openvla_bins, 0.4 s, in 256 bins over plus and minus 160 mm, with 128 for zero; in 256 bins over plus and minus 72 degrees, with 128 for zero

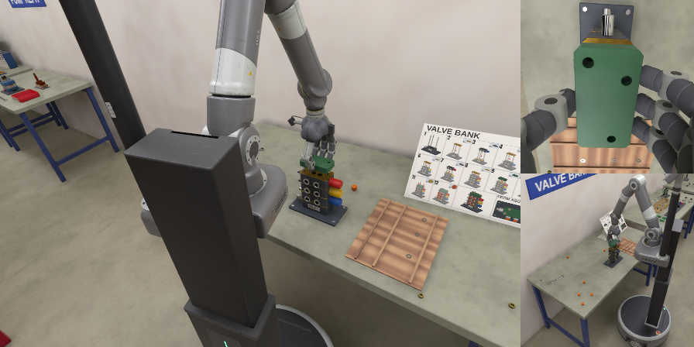R 202 -49 1097, 13 79 60, 60 -55 59, 53, tips 0 -40 176, 30 36 178, 0 36 178, -30 36 178. Base. Camera 860, -12 -80 -59

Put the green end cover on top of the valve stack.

131 144 140 128 128 128 64 128 128 128 128 128 128 128 128 128 128 128 128 128 128 128
